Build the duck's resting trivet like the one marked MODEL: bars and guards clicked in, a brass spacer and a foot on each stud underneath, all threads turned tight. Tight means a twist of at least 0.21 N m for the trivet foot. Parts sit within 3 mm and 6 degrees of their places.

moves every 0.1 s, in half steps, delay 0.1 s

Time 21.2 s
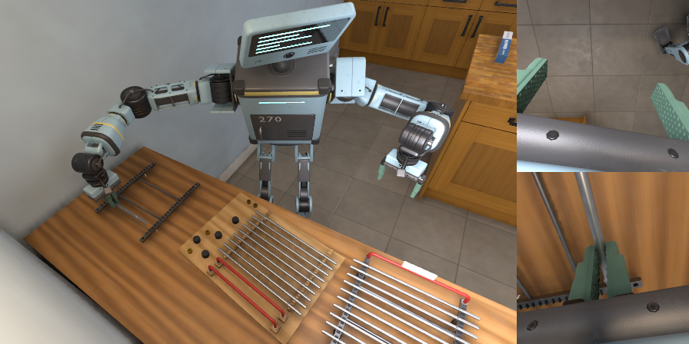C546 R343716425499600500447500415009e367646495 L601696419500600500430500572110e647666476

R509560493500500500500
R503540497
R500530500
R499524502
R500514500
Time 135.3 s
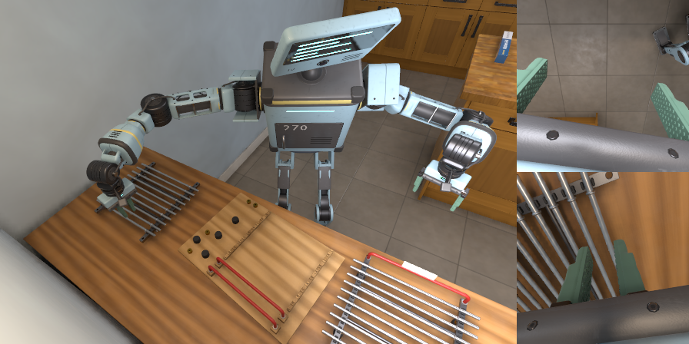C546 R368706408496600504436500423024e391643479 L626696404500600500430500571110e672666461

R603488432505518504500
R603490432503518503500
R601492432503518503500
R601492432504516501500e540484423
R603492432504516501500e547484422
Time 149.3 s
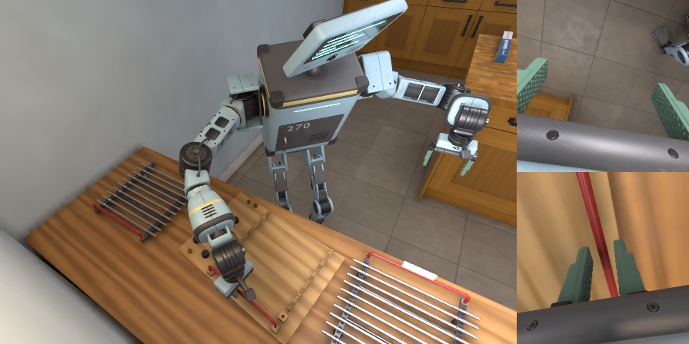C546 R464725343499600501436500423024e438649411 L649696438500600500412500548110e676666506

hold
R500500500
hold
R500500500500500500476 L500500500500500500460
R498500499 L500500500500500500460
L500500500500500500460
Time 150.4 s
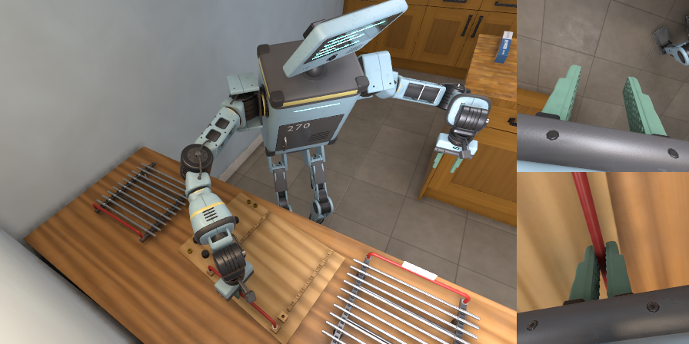C546 R464726343499600500436499423009e438649411 L649696438500600500412500548039e676666506

hold
hold
R500496500 L501500496
R500478500 L503500480500502500500e498502482
R501454498 L507500460500504500500e495502464
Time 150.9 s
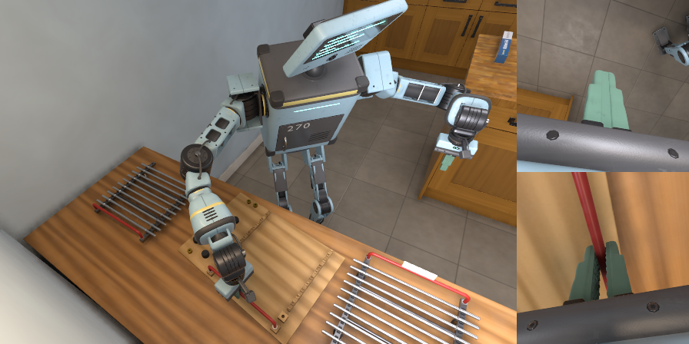C546 R464726343499600500436499423009e438649411 L649696437500600500412500548000e676666506

R501420498 L514498430500506500500e489500440
R506396502 L519498407500506500500e485490421
R521392512502494501500 L520498392500508500500e482476414
R541404527502486501500 L520498388498508499500e476464412
R571432544500470500500 L517494384497508501500e467466408
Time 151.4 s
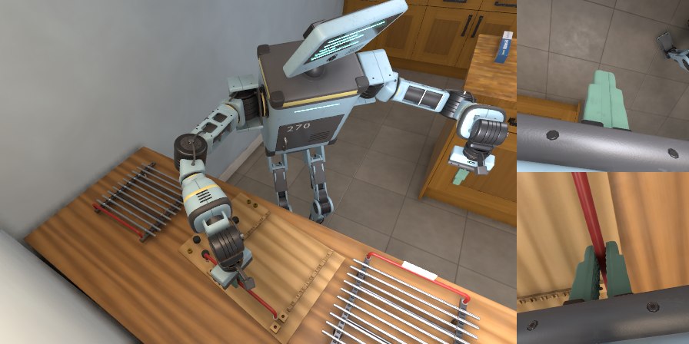C546 R466705344499600500437499422009e436639413 L653695417500600501415499553000e673664488

R591470559500458500500 L514496385498510499500e456478404
R599492561503456499500 L508498385498512499500
R599496560503456499500 L503496387498512499500
R594502557501456498500e525490490 L494494399498518499500
R588502555500456500500e530490490 L487496411498526499500
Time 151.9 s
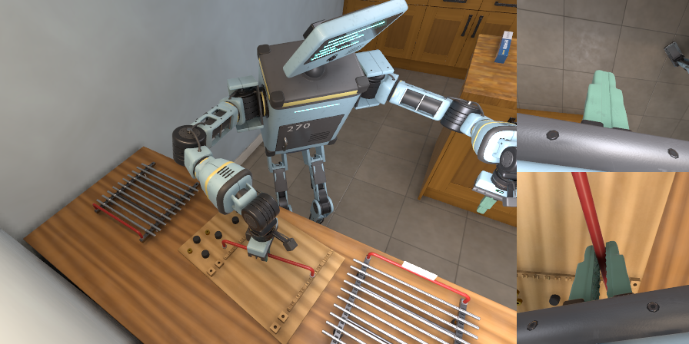C546 R490695358499600500468500405009e437632413 L656694386499600501421499561000e659657461

R588500555500454500500e535494488 L484496425498528499500
R595502560501452498500e544492485 L478498445498526499500
R600500564501450498500 L483498466498520499500
R603498565500452500500 L492498486498510499500
R603500565502456501500 L499502497
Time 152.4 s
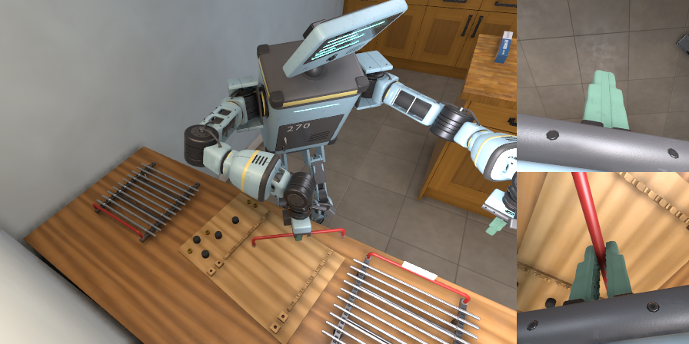C546 R518695376500600500518500402009e452630409 L651692368500600501437499578000e641649444

R604500564500458500500
R603500565501458498500
R603500565501460498500e588496493
R602500563500462500500e592494499
R602500563500462500500e593500504
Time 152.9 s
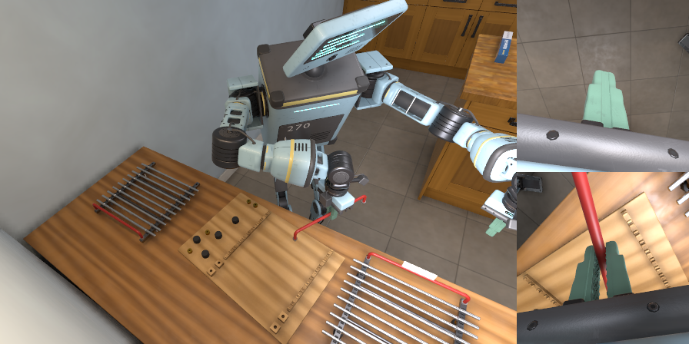C546 R546695394500600500555500416009e475629406 L651692368500600500437500578000e641650444

R602500563501464498500e595504509 L500500500
R598502563500466500500
R584498554500470500500
R562500539501476498500
R538500523501486498500
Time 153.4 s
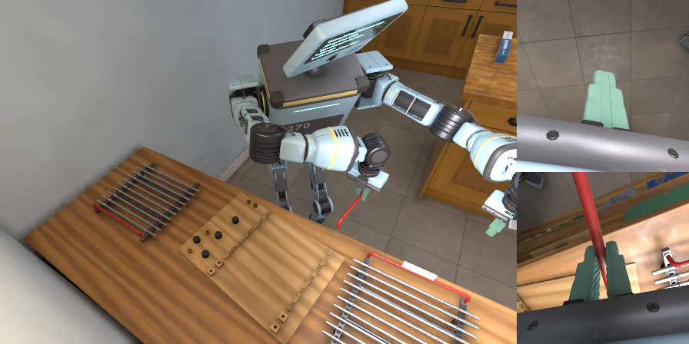C546 R572695410499600500578501438009e498631410 L651692368500600500437500578000e641650444

hold
R502498501498498499500
hold
R500500500500500500500
B500500499
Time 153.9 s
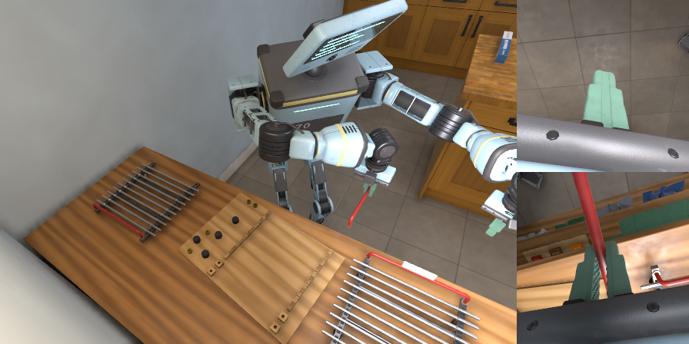C546 R575695412500600499581500442009e500631411 L651692368500600500437500578000e641650444

B500498494
B500496487
B500494480
B500491473
B499489466
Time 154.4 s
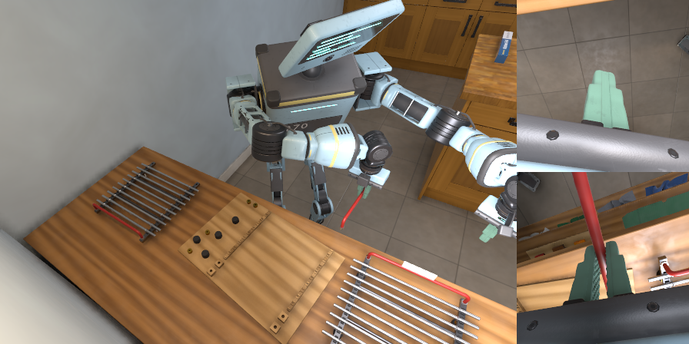C546 R567695409500600500577500437009e491631412 L640692361500600500442500581000e634650437

B499487459
B499485453
B499484448
B499482443
B498480437
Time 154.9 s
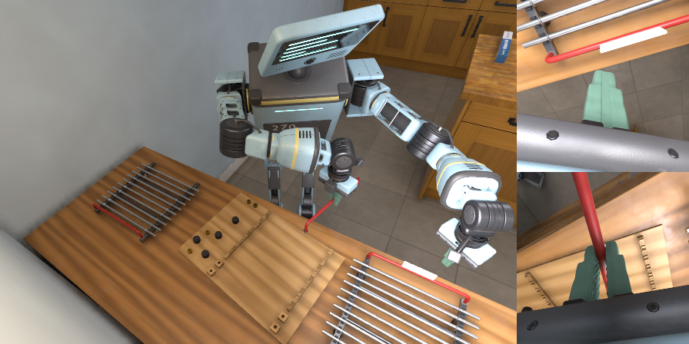C546 R538696403500600500564500424009e464631421 L601692343500600500458500591000e609650419

B498479433
B498478429
B498476425
B498475422
B498475420
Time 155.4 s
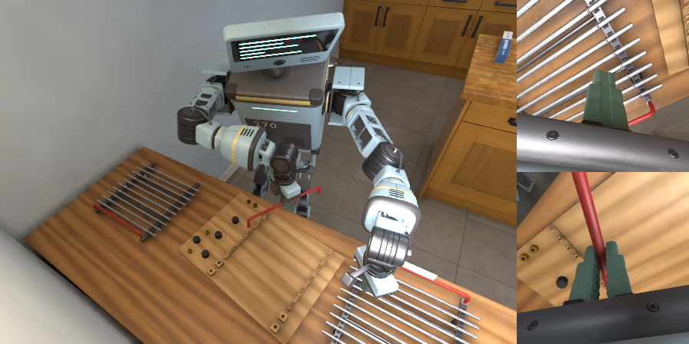C546 R495696405500600500541500409009e428631442 L538692329500600500484500599000e567650400

B497475419
B497474418
B497474417
B497474417
B498474417
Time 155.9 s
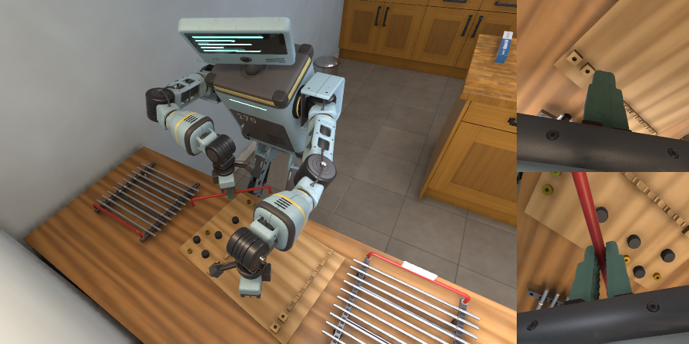C546 R448696421500600500510500401009e396631477 L466692336500600500516499599000e515650394

B498474419
B498475421
B497476424
B497477427
B498478431
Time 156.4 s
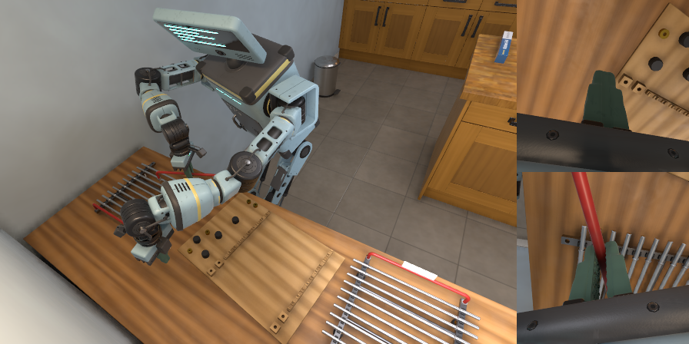C546 R413696447500600500483500401009e380631510 L407692359500600500542500591000e475650401

B499480435
B499481439
B499483444
B499485450
B499486457
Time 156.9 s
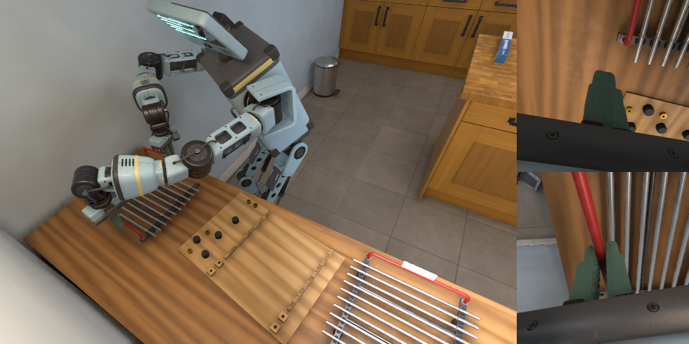C546 R388695478500600500459500409009e372631551 L361692394500600500563500577000e433650420

B499488463
B499490469
B500492476
B500495483
B500497490
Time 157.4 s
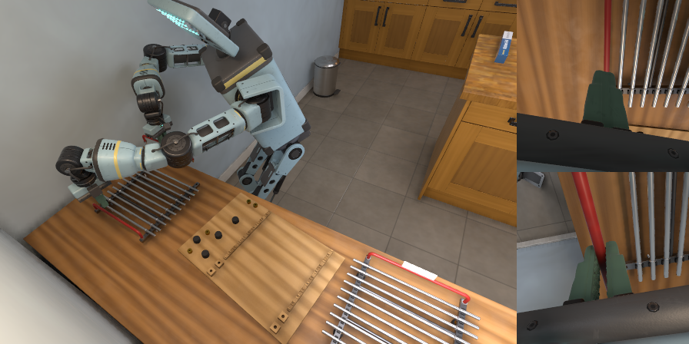C546 R380695493500600500449500414009e372631568 L344692413500600500571500570000e418650430

hold
hold
hold
hold
hold
R500518489 L497518503
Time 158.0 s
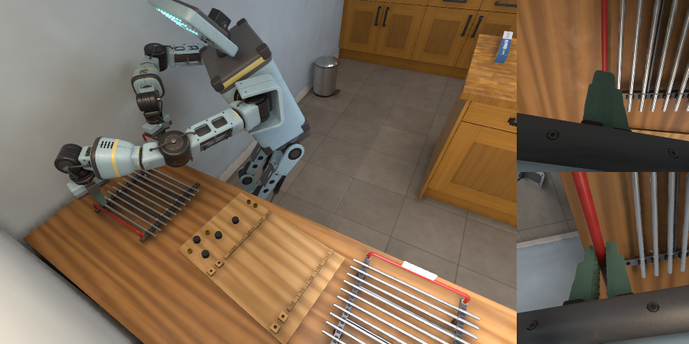C546 R380695493500600500449500414009e372631569 L343692414500600500572500570000e417650431

R501542475500502500500 L493540508
R504570461 L489568511
R503586454500502500500 L489580513497500501500
R503584465 L493572508
R503566482 L497552503
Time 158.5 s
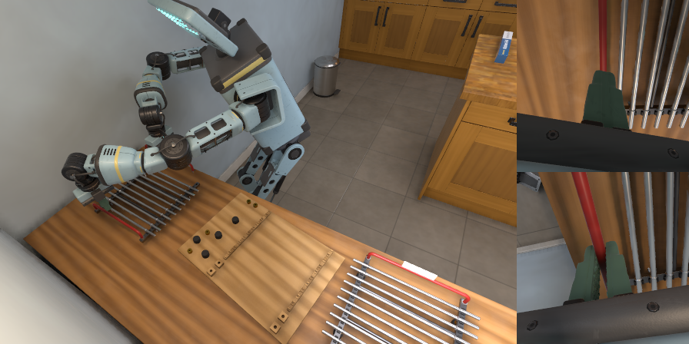C546 R380712485500600501448501415009e376643558 L341707417500600499572500570000e416658433

R500544496 L499534502
R500528500 L501524503
R500520500 L500518500
R502518501 L501518498
hold
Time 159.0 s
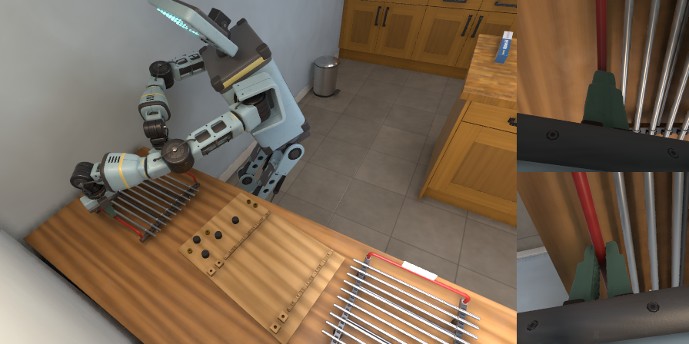C546 R380721484500600500448500415009e376647557 L341715417500600499572501570000e416661434

L498504499
R502518501
hold
hold
hold
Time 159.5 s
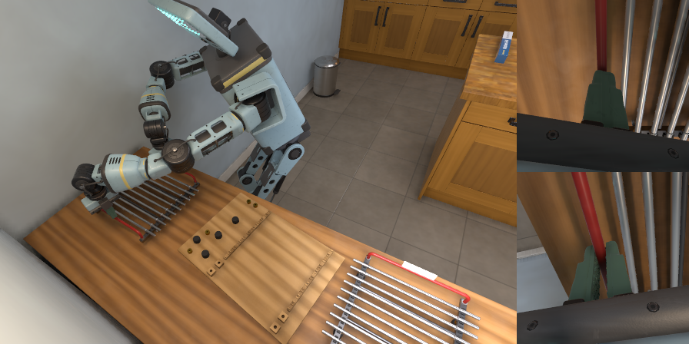C546 R380721483499600500448499415009e376647557 L341716417500600499572501569000e416661435

hold
L499500497
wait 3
R501504503
R503494503
R501490503
R501490503500502500500 L500498500
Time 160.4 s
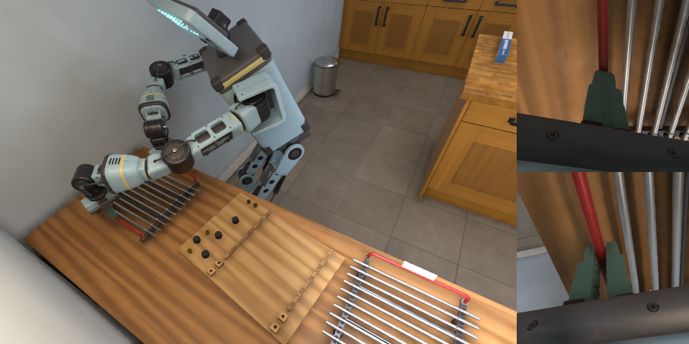C546 R380720484500600500448500415009e376646558 L340716416500600499572501570000e416661434

R502498501
R500506500
R500512500
R500514500
R500514500
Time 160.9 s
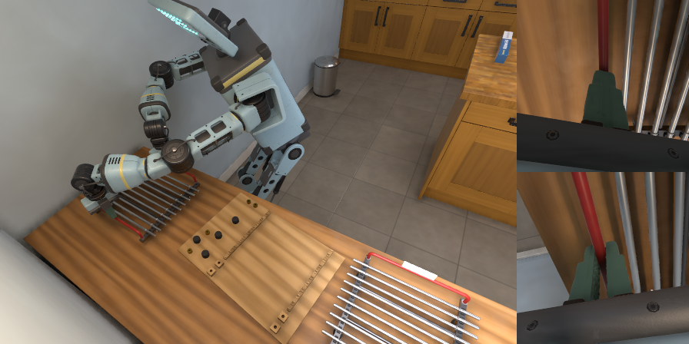C546 R380721484500600500447500415009e376647558 L340716417500600499572501570000e416661435

R500520500
R502522501
hold
hold
hold
R501510503
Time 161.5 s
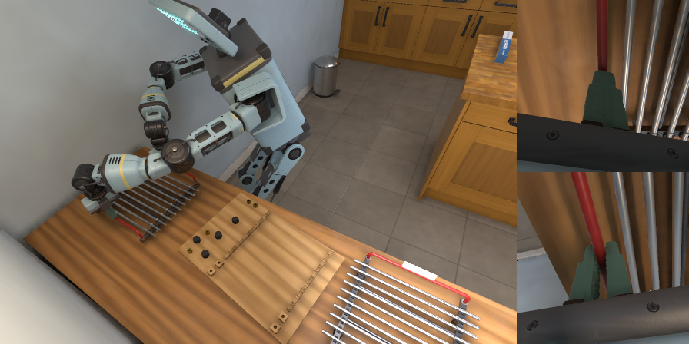C546 R380721484499600500447499415009e376647557 L341716417500600499572501570000e416661435

R501506503
R499504504
R495504507
R493504508
R493504506
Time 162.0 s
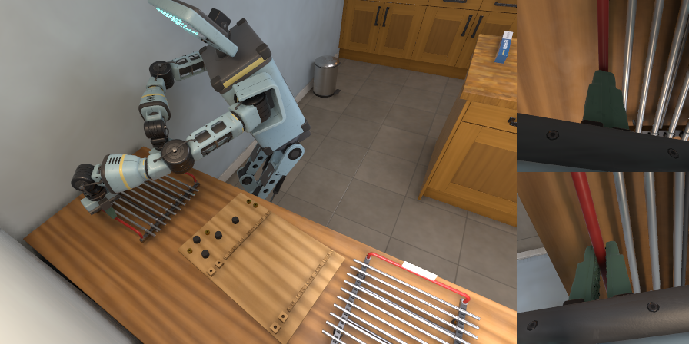C546 R380721484499600500447500415009e376647558 L341716416500600499572501570000e416661435

R497504501
R503504497
R507506494
R511506494
R513506494
